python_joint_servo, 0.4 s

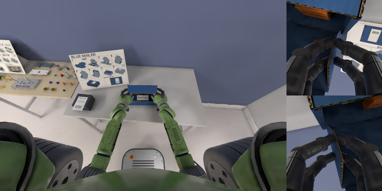R joints -13 -32 34 90 -1 -28 -62, 560 -99 120, 92 16 -37, -9 98 20, 0, tips 18 -5 145, 18 8 146, -18 9 147, -18 -4 145. L joints -12 -39 45 83 -1 -25 -63, 559 109 119, 92 -15 -37, 7 98 -20, 0, tips 19 6 146, 18 -7 147, -18 -8 146, -18 5 145. Torso joints 761. Base. Head 0 58. Camera 99 0 794, 53 0 -85, 0 -100 0
right.servo_j([-0.230, -0.565, 0.591, 1.579, -0.018, -0.482, -1.080])
right.gripper.move(0.000)
right.move_thumb(0.018, -0.005, 0.145)
right.move_index(0.018, 0.008, 0.146)
right.move_middle(-0.018, 0.009, 0.147)
right.move_ring(-0.018, -0.004, 0.145)
left.servo_j([-0.208, -0.674, 0.783, 1.449, -0.022, -0.431, -1.104])
left.gripper.move(0.000)
left.move_thumb(0.019, 0.006, 0.146)
left.move_index(0.018, -0.007, 0.147)
left.move_middle(-0.018, -0.008, 0.146)
left.move_ring(-0.018, 0.005, 0.145)
torso.move(0.761)
base.move(0.000, 0.000, 0.000)
head.move(0.000, 1.012)

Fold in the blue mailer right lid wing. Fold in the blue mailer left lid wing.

right.servo_j([-0.224, -0.555, 0.532, 1.557, -0.096, -0.320, -1.101])
right.move_thumb(0.018, 0.009, 0.138)
right.move_index(0.018, -0.014, 0.134)
right.move_middle(-0.018, -0.014, 0.134)
right.move_ring(-0.018, 0.010, 0.137)
left.servo_j([-0.206, -0.661, 0.717, 1.438, -0.111, -0.273, -1.113])
left.move_thumb(0.019, -0.010, 0.137)
left.move_index(0.018, 0.018, 0.133)
left.move_middle(-0.018, 0.015, 0.133)
left.move_ring(-0.018, -0.009, 0.138)
head.move(-0.002, 1.011)
